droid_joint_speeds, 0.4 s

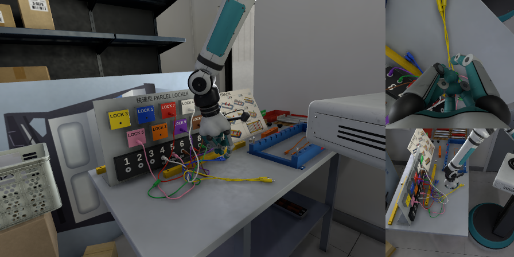R joints -41 38 110 -22 40 -37, 451 265 121, 8 -25 -96, -10 96 -26, 25, tips 0 16 122, 15 -5 147, -15 -21 75, 12 -15 97, -16 -5 147. Torso joints 765. Base. Camera -130 504 386, 94 -23 -27, -26 -96 -7

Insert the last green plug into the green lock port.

[-0.58, 0.35, -0.64, -0.41, 0.56, -0.27, 0.80, 0.000, 0.002, -0.006, 0.000, 0.000, 0.000, 0.000, 0.002, 0.000, 0.000, 0.000, 0.000, 0.000, 0.000, 0.000, 0.000, 0.000, 0.000, 0.000]
